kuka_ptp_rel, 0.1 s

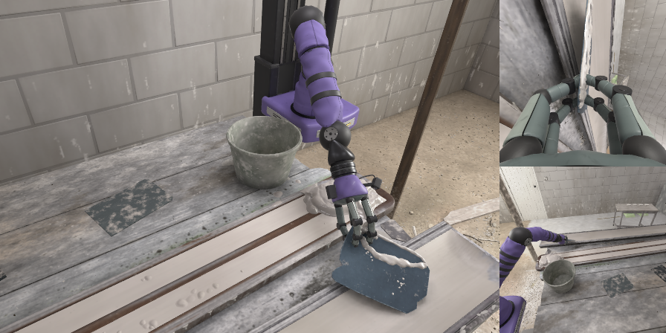R joints 56 47 28 89 104 0 -133, 677 -398 107, 73 -24 -64, 62 -16 77, 0, tips 18 -5 144, 18 7 146, -18 7 146, -18 -6 145. Torso joints 456. Camera 1028 -958 752, -66 46 -59, 55 83 3

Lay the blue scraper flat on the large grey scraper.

PTP_REL {A1 3.50, A2 -0.43, A3 5.47, A4 0.28, A5 3.99, A6 -3.62, A7 -5.27}
SET_ring({ring_x 0.0, ring_y -0.6, ring_z 0.9})
